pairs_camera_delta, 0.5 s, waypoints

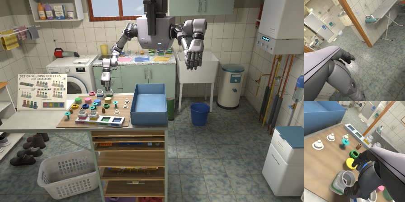R -377 -114 1833, 3 89 46, 0 46 -89, 56, tips 15 11 124, 24 82 125, 5 82 125, -11 40 66, -27 38 59. L 229 -210 1197, 3 88 47, 35 -45 82, 96, tips 15 12 123, 26 -105 124, 5 -106 125, -16 -106 122, -40 -102 103. Base. Camera 851, -3 -88 -47

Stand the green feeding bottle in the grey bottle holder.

R: position x=+1 y=+19 z=+10 rotation rx=+0.7 ry=+0.5 rz=+0.2 grip=-8 thumb thumb_x=+0 thumb_y=+6 thumb_z=+0 index index_x=+0 index_y=-5 index_z=+0 middle middle_x=+0 middle_y=-5 middle_z=+0 ring ring_x=+0 ring_y=+0 ring_z=-1 little little_x=+0 little_y=-1 little_z=+0 | L: position x=+0 y=+0 z=+1 | base forward=+0 left=+0 turn_left=+0.0
